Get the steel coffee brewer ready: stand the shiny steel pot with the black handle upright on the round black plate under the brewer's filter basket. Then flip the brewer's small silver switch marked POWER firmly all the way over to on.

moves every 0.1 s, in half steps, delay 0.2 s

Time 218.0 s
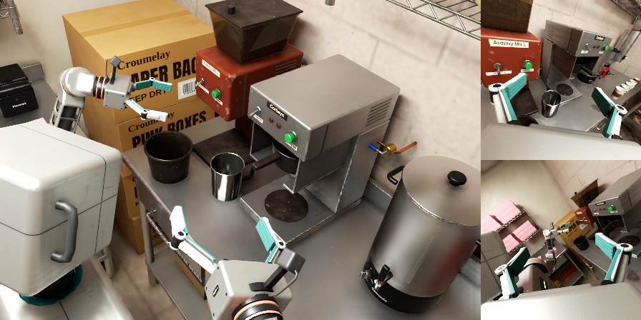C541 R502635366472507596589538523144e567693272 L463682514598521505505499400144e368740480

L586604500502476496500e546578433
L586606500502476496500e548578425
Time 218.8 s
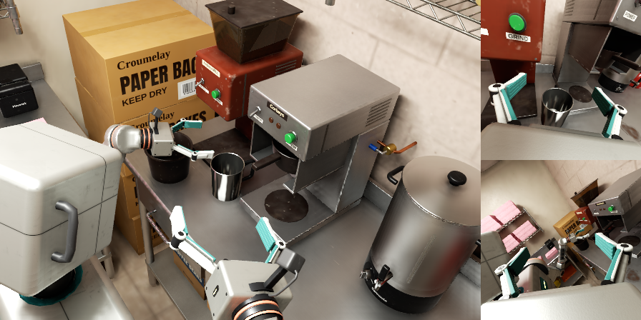C541 R502635366472507596589538523144e567693272 L491716515594516530531500405144e384765457

L528546497502490494500
L514524498
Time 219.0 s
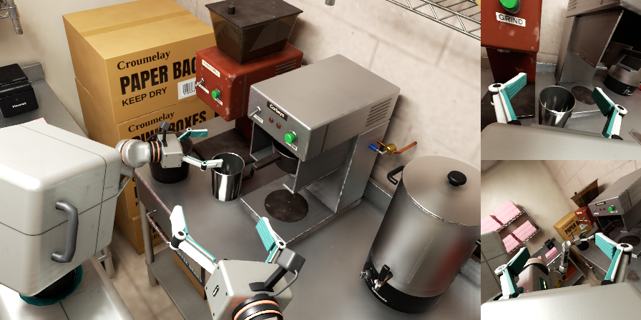C541 R502635366472507596589538523144e567693272 L497724515593513536536500407144e389770448

hold
hold
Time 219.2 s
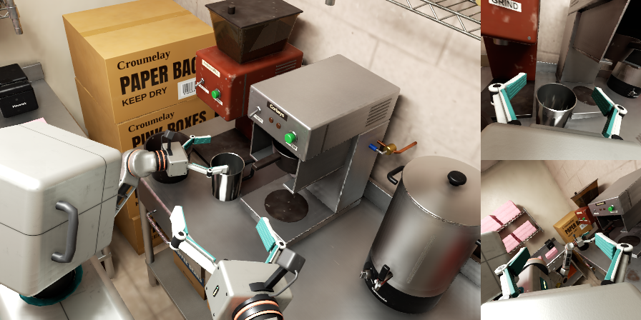C541 R502635366472507596589538523144e567693272 L499728514592511539539500408144e391772443

hold
L502504500
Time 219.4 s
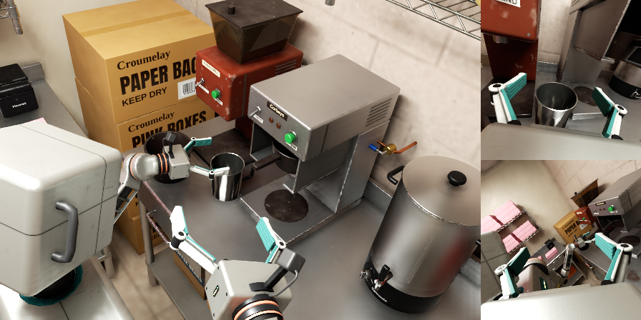C541 R503635366472507596589538523144e567693272 L500730514591510540540500408144e392773441

L506518502
L514538506
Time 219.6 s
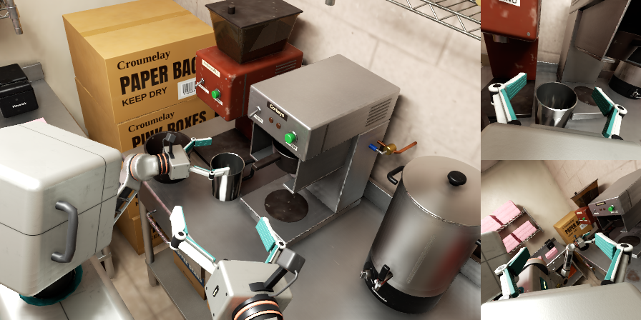C541 R502635366472507596589538523144e567693272 L500730514591510540540500408144e392773441

L522564511
L530582513500502500500
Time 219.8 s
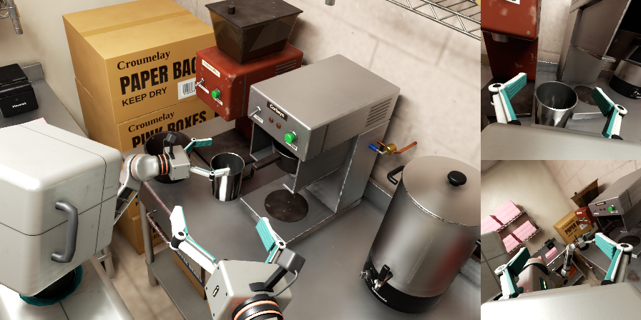C541 R502635366472507596589538523144e567693272 L501731515591510540540500408144e392773441

L532590515
L532586515
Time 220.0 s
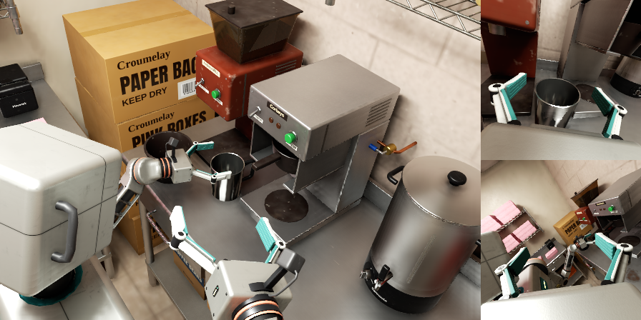C541 R502635366472507596589538523144e567693272 L503736516591510540540500408144e392774439

L528580513
L526570511
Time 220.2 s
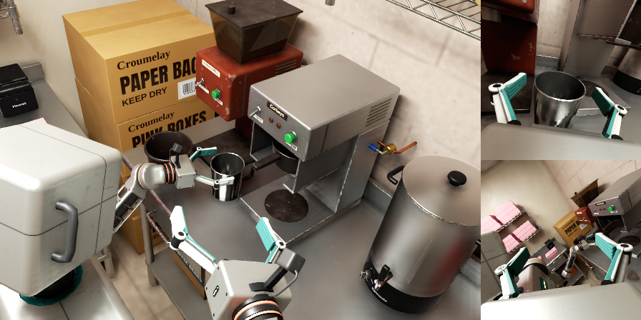C541 R502635366472507596589538523144e567693272 L505743517592510539539500408144e392774438

L520560509500502500500
L518550507e506500496
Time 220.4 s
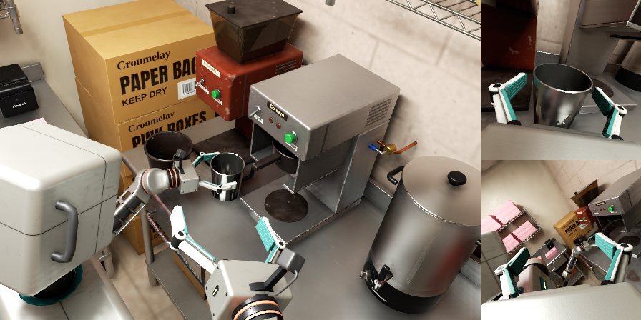C541 R502635366472507596589538523144e567693272 L508750518592510539539500408144e392774437

L512532504e506500496
L506518502e506502494
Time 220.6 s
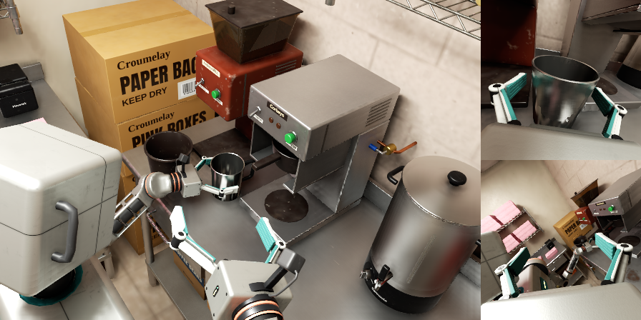C541 R502635366472507596589538523144e567693272 L509755519592510538539500408144e392775437

Le502502498
hold
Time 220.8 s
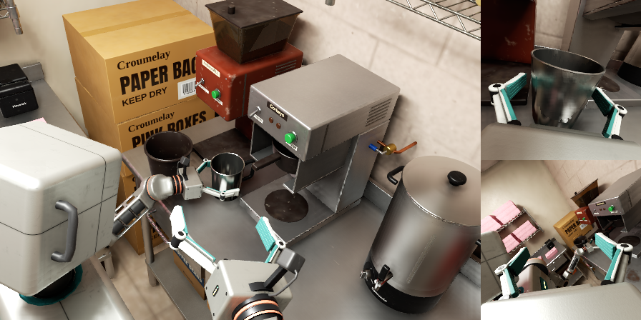C541 R502635366472507596589538523144e567693272 L510757519592510538538500408144e393775437

hold
hold
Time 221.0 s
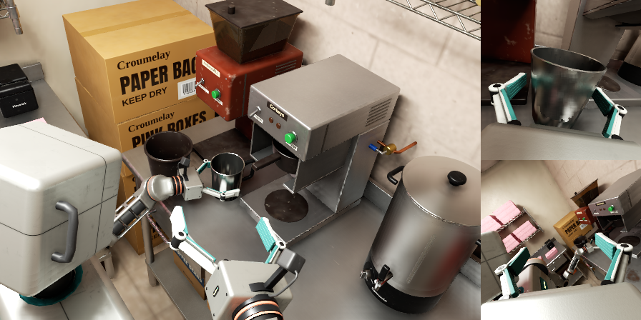C541 R502635366472507596589538523144e567693272 L510758519592510538538500408144e393775436

L500498500500500500460
L500500500500500500460
L500500500500500500460
L500500500500500500460
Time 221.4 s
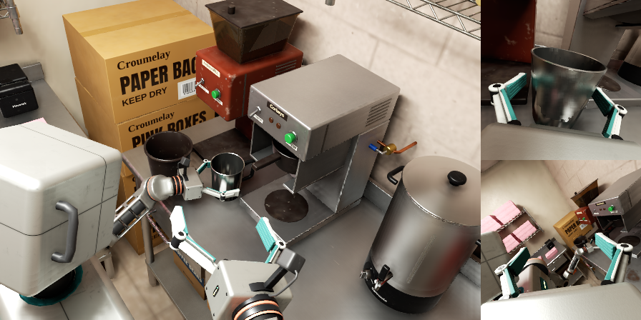C541 R502635366472507596589538523144e567693272 L510758519592510538538500408144e393775436

L500500500500500500460
L500500500500500500490
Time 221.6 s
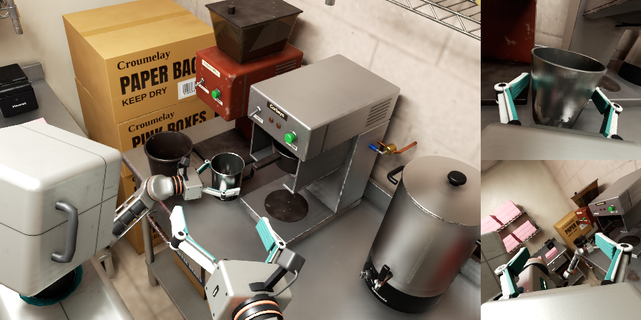C541 R502635366472507596589538523144e567693272 L510758519592510538538500408124e393775436

L500500500500500500490
L500500500500500500490
